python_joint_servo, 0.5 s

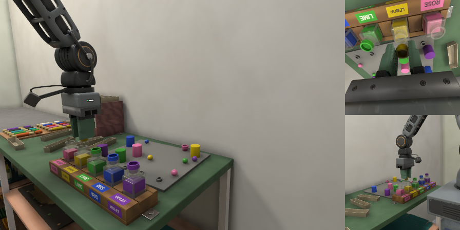R joints -12 12 131 0 37 12, 385 70 118, 0 1 -100, 0 100 1, 22. Torso joints 509. Base. Camera 143 -418 250, 77 61 -18, 62 -78 -1
arm.servo_j([-0.211, 0.207, 2.287, 0.007, 0.642, 0.206])
arm.gripper.move(0.022)
torso.move(0.509)
base.move(0.000, 0.000, 0.000)

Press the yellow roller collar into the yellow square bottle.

arm.servo_j([-0.209, 0.202, 2.316, 0.006, 0.623, 0.204])
arm.gripper.move(0.000)
